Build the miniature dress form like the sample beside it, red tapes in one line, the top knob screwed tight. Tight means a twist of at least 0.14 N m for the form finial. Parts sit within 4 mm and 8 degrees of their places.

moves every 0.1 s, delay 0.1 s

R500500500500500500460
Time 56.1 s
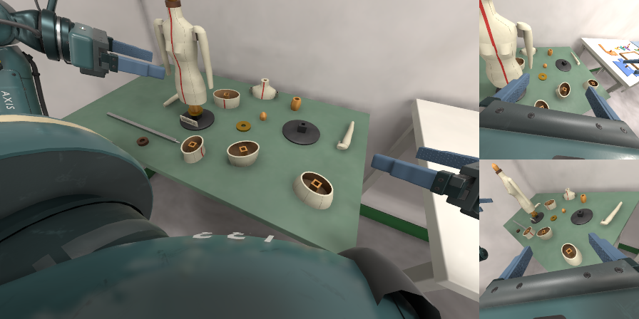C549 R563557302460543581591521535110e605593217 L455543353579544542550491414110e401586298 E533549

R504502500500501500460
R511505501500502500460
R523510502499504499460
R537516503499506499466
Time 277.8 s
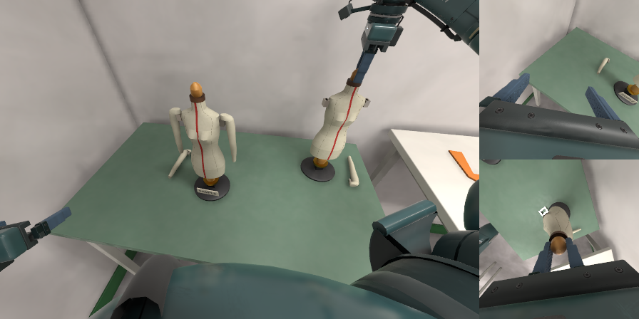C545 R578553383499600501546500589027e599523315 L387598300477557579596500528110e409606194 E479545

R500501501500558500500
R500501501500558500500
R500501500501559500500
R501501500500559500500
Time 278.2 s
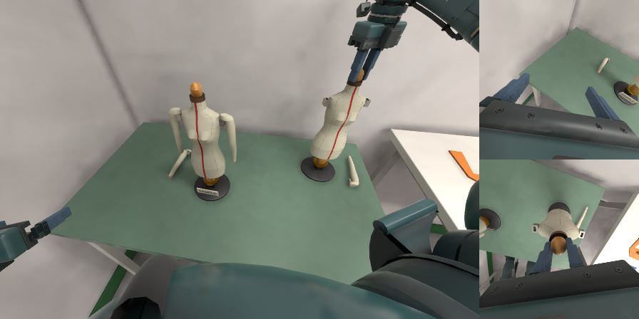C545 R578553383498600501597501526027e599522315 L387598300477557579596500528110e409606194 E479545

R501500500500558500500
R500500501500556500500
R500500500500543500500
R500500500500529500500e500496499
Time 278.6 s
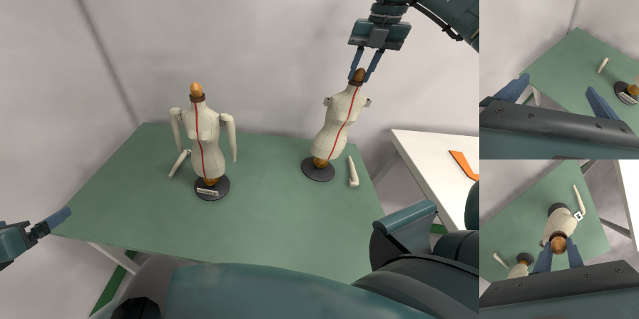C545 R579553383498600501584502446027e600523315 L387597300477557579596500528110e409606194 E479545

R500500500500521500500
R500500500500520500500
R500500500500494500500
hold
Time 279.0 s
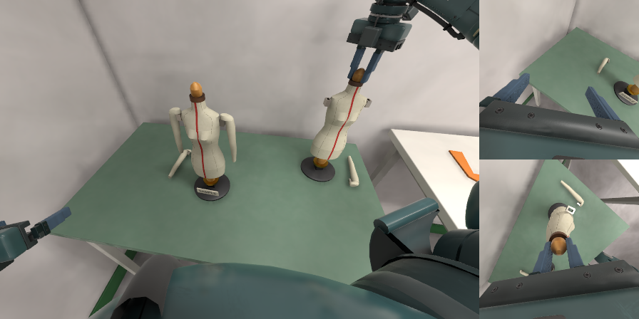C545 R578553383499600501560502420026e600522314 L387597300477557579596500528110e409606194 E479545

hold
hold
hold
R500500500500513500500
R500500500500526500500
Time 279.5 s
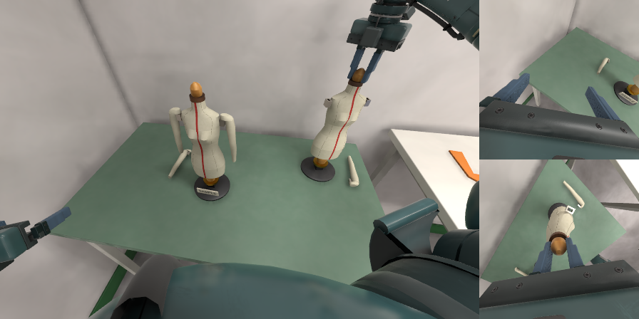C545 R578553383499600501569502428026e600522314 L387597300477557579596500528110e409606194 E479545

R500500500500533500500
R500500500500534500500
R501500500500531501500
R501500500500527501500
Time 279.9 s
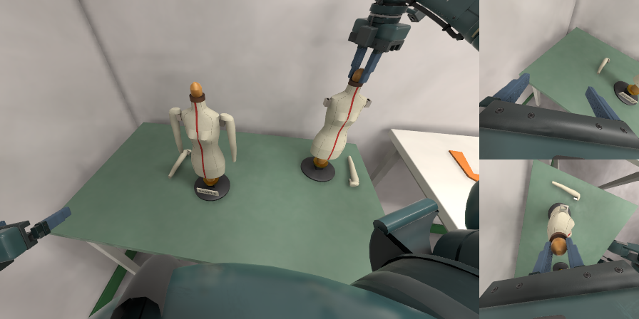C545 R578553383499600501535502406027e600522315 L387597300477557579596500528110e409606194 E479545

R500500500500521500500
R500500500500516500500
R500500500500510500500
R500500500500506500500
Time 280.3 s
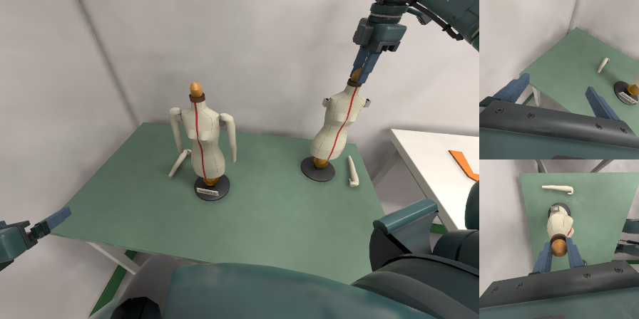C545 R578553383499600501505501400027e600522315 L387597300477557579596500528110e409606194 E479545

R500500500500503500500
hold
hold
R500500500500492500500 L502501506500501500460
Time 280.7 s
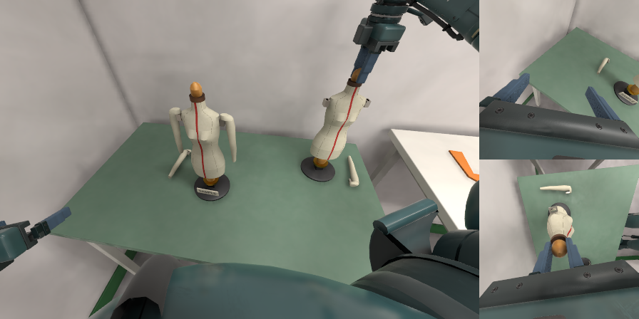C545 R579553383498600501499501400026e600522315 L387597300477557579596500528110e409606194 E479545

R500500500500485500500 L505503514500502499460
R500500500500488500500 L510507526500504498460
R500500500500495500525 L514509536499505497460
L519510544499507496460
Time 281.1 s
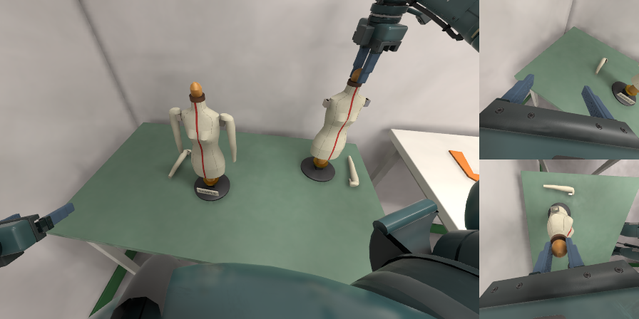C545 R579553383498600501513501401026e600523315 L389599306480558579597499525090e408607199 E479545

R500499500 L523510546499508496460
R499493500 L528511546499509497468
R499485500 L531511544499509498500
R495476498501494501500 L533512542499510499500
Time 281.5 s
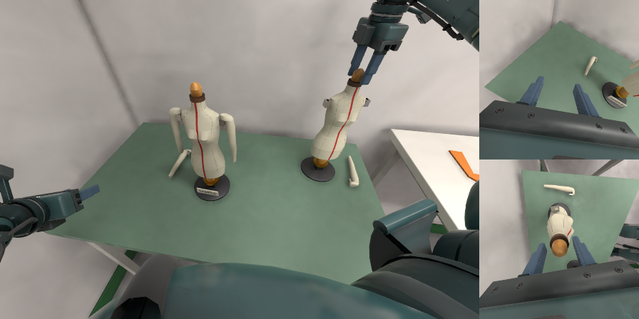C545 R579552383499600501514501401051e599522315 L398604325491560580599494515054e407608216 E479545

R491472494502487502500 L534513541499510500500
R484478489505477503500 L534516540499510501500e514500535
R478488486507469503500e512499489 L533519539498509502500
R475497485508464504500 L532522538498509502500
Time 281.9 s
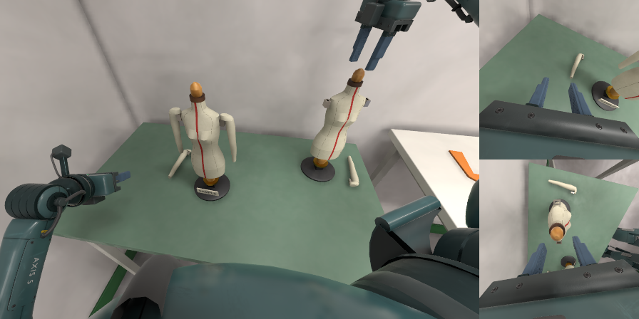C545 R575542381496600504531506405051e599519314 L412609342503561579600494501040e411608232 E479545

R474502486509463504500 L530525537499509503500
R475507488510464504500 L527529536499508503500
R475511489511465504500 L523532534499507503500
R475515491512465503500 L516533529500505502500
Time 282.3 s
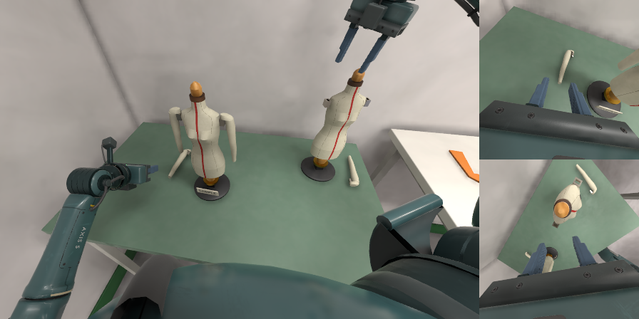C545 R564542375486598514573519435051e605522309 L425619358510564576599498489040e416606245 E479545

R475519492514465503500 L510532523
R475523492515466503500 L505526515
R476527492517467504500 L502517509500500500500
R476531492519468503500 L500509504
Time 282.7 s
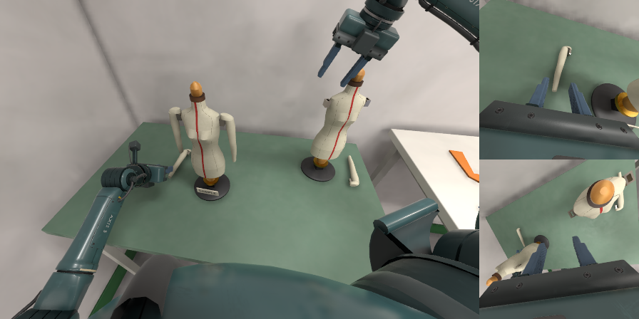C545 R554549371473594523594531483051e611529304 L430632368512564576599500484040e421604252 E479545

R476535491520469503500
R477539490522470502500 L500501500
R478543488524471502500
R479545485525474502500
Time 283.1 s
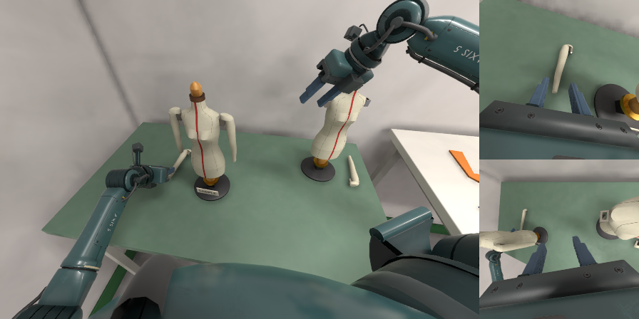C545 R544564367457584534589531534051e618536296 L430634369512564576599500484040e421603253 E479545

R481546482526477502500
R484544480526481502500
R487539480524485502500
R490529484518490501500
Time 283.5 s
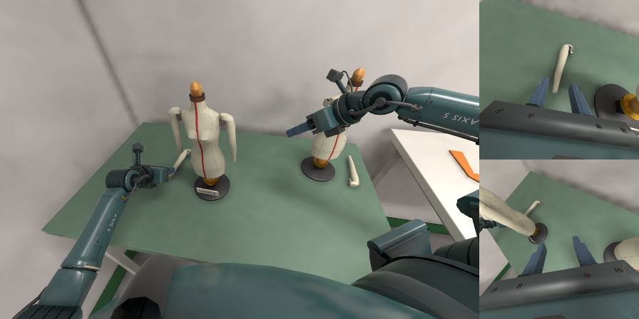C545 R537580361444570544572516567051e623541285 L430634369512564576599500484040e421603253 E479545

R494518489511494501500
R497509495505497501500
hold
hold
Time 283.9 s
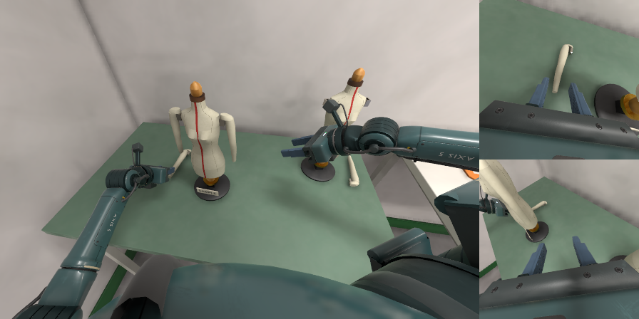C545 R533591355436558551563500578051e625541281 L430634369512564576599500484040e421603253 E479545

R500499500500500500500
L500501501
L501506504
L501512509
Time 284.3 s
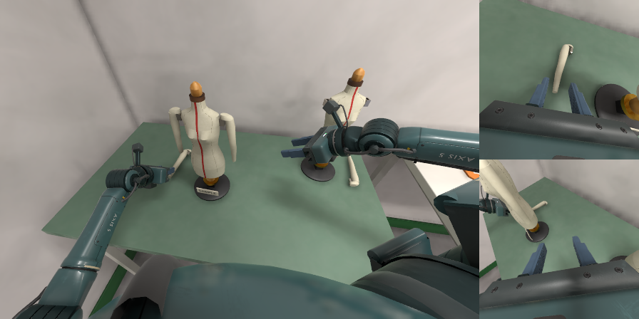C545 R533591355436557551562500578051e625541281 L429635369512564576599500484040e421603253 E479545

L501519513500500501500
L501523515
L502522514
L502517511
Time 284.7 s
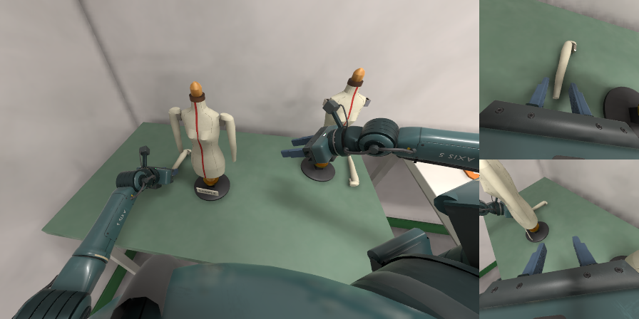C545 R533591355436558551563500578051e625541281 L430643375512564576599501484040e424601258 E479545

L501509506
hold
hold
L500501500500500500468
hold
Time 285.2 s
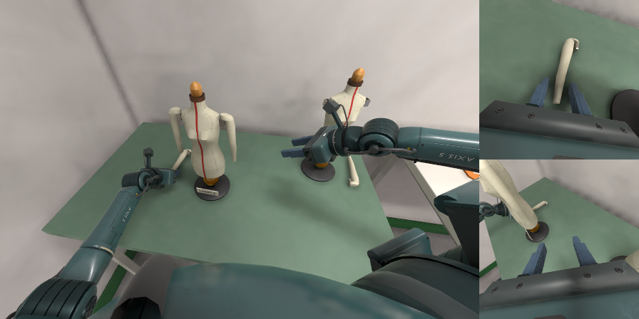C545 R533591356436557551563500578051e625541281 L430646377512564576599501484039e425599261 E479545

hold
L501501500500500500500
hold
hold
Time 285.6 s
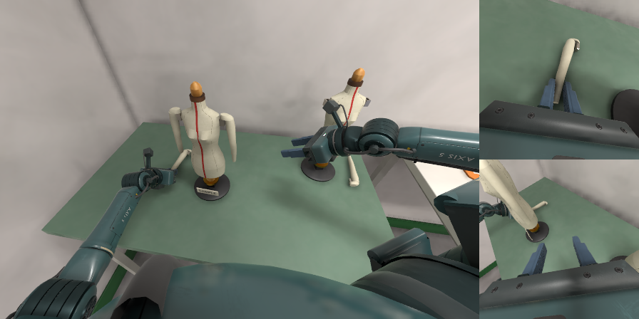C545 R533591356436557551562500578051e625541281 L430646377511564576599501484017e425599261 E479545

hold
hold
R494501498498496498495 L501493500
R485501496495491497500 L501485498500500499500
R473502492491483494500 L499474493501501498500
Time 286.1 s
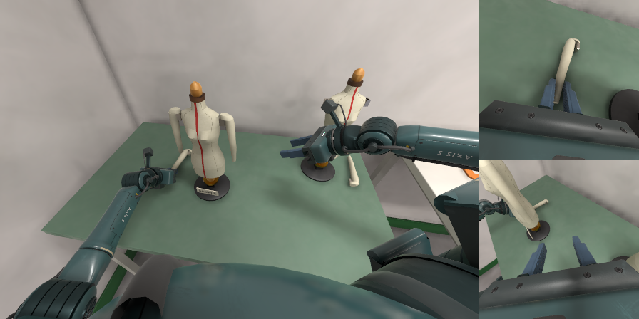C545 R531591355435559548559500580051e624541282 L431644377512564576599501484016e425599261 E479545

R463501487488476493500 L497471484502502497500
R459497479486471497500e478493543 L496474469503505493500e483514467
R462493473485471505500 L496481455504507489500
R471486468486474515500 L498485446505509487500
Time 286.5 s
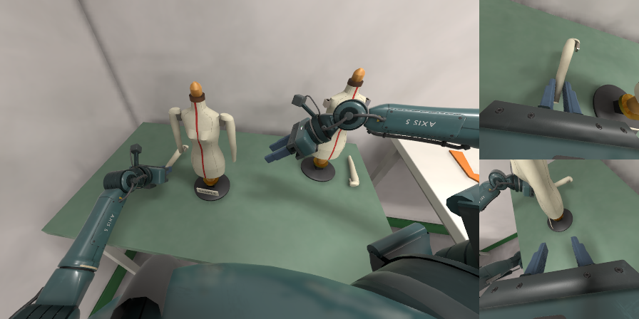C545 R517591348428569512529513595046e617540297 L429634367519561577598494480016e420603253 E479545

R480483465487477523500 L501486444506510487500
R490481468489481529500 L506485444508511486500
R497482471490484532500 L510483444509511485500
R505484475492487534500 L516481446509511484500
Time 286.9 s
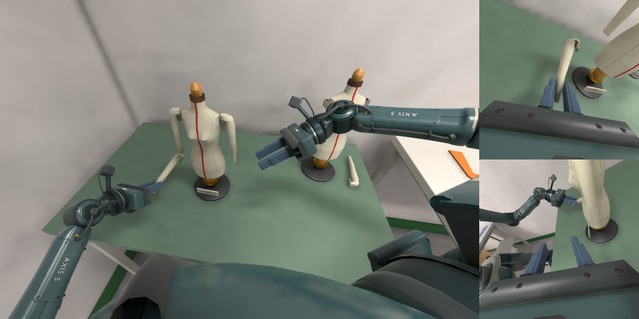C545 R510585336414546480494531595046e614542302 L430629347537550578593481468016e411608230 E479545

R510485479493489535500 L523478449509511484500e500503453
R514485481494490535500 L531475453509512484500e508504460
R516486483495491533500 L537473458509513484500
R514489487496493527500 L542472465509513484500
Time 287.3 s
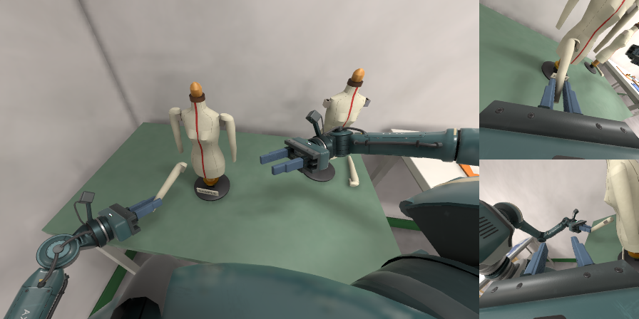C545 R515578326409493460459529587046e613547302 L442618324561527575578465449016e410609210 E479545

R510493491497495519500 L546470471507514485500
R505496495498497510500 L550469477505515486500
L552469482503515487500
L552470488501515488500
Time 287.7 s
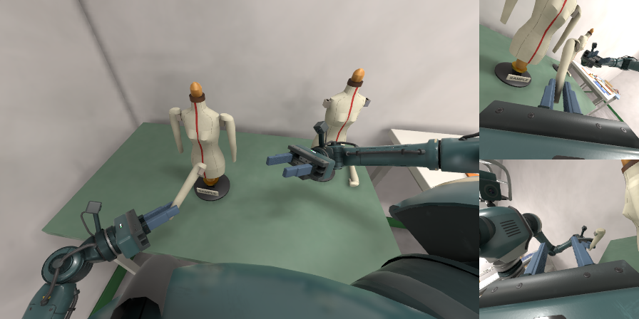C545 R518576323416470455448522583046e611551304 L462606313578506562558456432016e416611204 E479545

L552470491500516489500
L552469494499518490500e514506531
L551470496497518491500e515505536
L549471499496518492500e515503540
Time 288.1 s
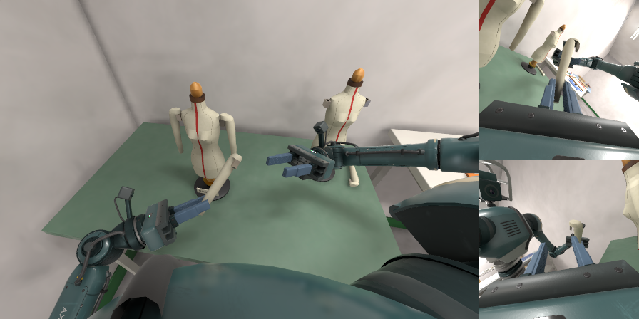C545 R518576323416471455448522583046e611551305 L481595310589494545536449422016e421614213 E479545

L544474500496516494500e515500538
L533479500497512495500
L521487500498508497500
L509494500
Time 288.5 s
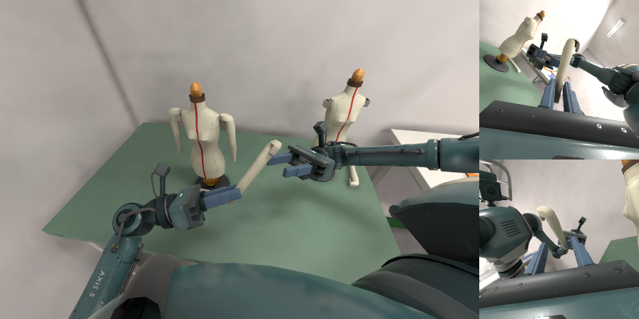C545 R518576323416471455448522583046e611551305 L500583310596486523511442419016e427614228 E479545

hold
L500499500
hold
R500500499
R496498497501500500500
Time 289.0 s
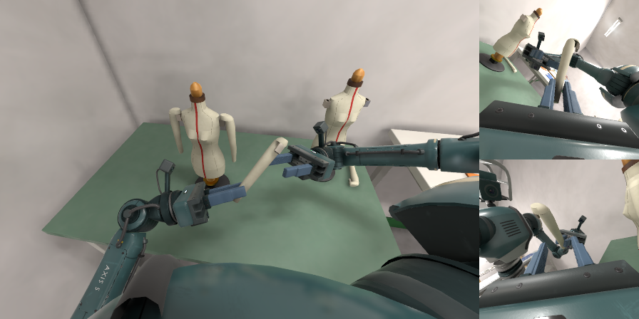C545 R518576323416471455448522583046e611551305 L502582310597486522509442419016e428614231 E479545

R492495493502501500500
R486491489502502500500
R482489486502503500500
R479489487502502500500
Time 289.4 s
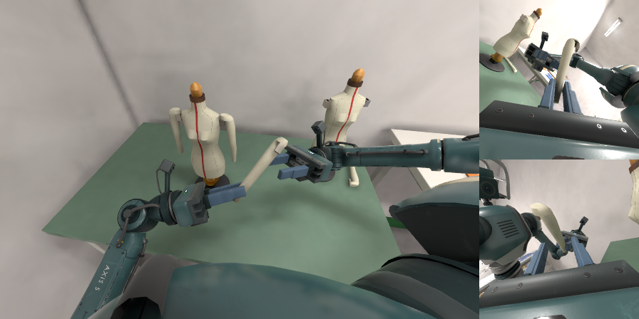C545 R514573319415472456450520584046e612551304 L502582310597486522509442419016e428614231 E479545

R479491489e497497505
R483494491
R487496493
R493498497 L500500500
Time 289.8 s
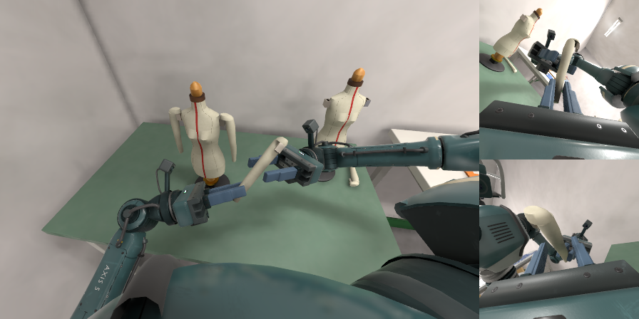C545 R507570315414472456451519585046e611550305 L502582310597486522509442419016e428614231 E479545

R498499499
hold
R500500500500500500463
R500500500
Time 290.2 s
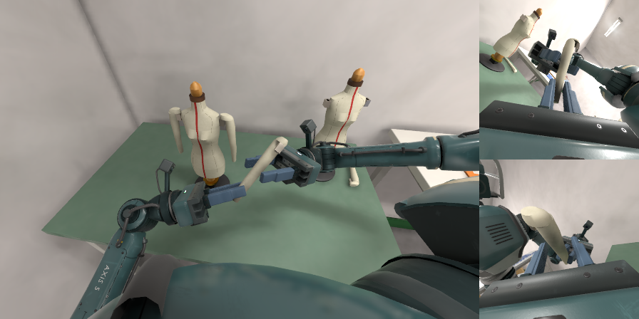C545 R505569314414472456451519585046e610550305 L502582310597486522510442419016e428614231 E479545

hold
hold
hold
hold
